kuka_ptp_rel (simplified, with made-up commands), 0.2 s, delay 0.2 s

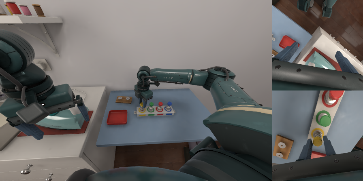R joints 82 58 -87 108 -95 88 134, 437 -266 85, 0 0 -100, -100 -9 0, 32. L joints 104 30 -80 117 -71 100 -91, 343 75 247, 0 0 -100, 0 100 0, 110. Torso joints 352. Base. Camera 106 -41 494, 70 -38 -61, -48 -88 0

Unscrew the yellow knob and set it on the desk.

R: PTP_REL {A1 0.00, A2 0.01, A3 -0.02, A4 -0.01, A5 -0.02, A6 -0.01, A7 0.28}
R: GRIP(16.9)
